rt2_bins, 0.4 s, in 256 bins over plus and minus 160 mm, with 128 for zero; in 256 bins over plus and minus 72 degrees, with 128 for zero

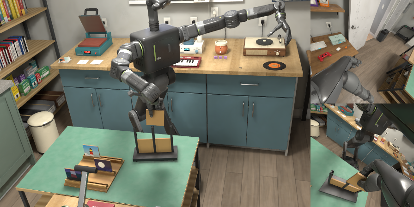R 464 -379 299, -11 -4 -99, -70 72 5, 2, tips 15 38 125, 24 55 126, 7 55 126, -10 43 56, -22 42 51. L 499 574 450, -2 -74 -67, -94 -21 25, 96, tips 15 12 123, 21 -106 124, 4 -106 125, -13 -107 122, -28 -104 102. Base. Camera 1719 -1150 1215, -73 46 -50, 58 81 -9

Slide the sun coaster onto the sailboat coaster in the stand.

0 128 155 121 129 128 136 255 129 129 128 128 128 128 128 128 128 128 128 128 128 128 128 128 128 128 128 128 128 0 128 128 128 128 128 128 128 128 128 128 128 128 128 128 128 128 128 128
